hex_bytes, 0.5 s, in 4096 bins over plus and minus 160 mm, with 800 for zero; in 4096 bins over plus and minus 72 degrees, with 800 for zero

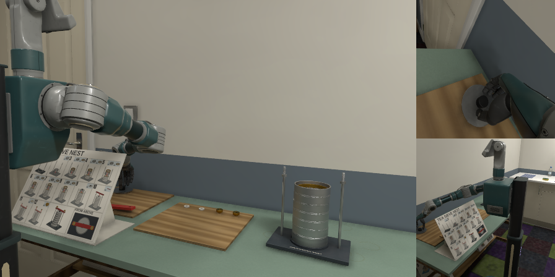R -423 375 1400, -3 100 1, -16 -1 99, 41, tips 15 19 124, 21 74 126, 4 75 125, -12 75 121, -28 77 109. Base. Camera 416, 0 10 100, 100 -2 0

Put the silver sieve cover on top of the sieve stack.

802801869800800800D868028448027FF7888018017BC80080079F8007FE79C800800800800
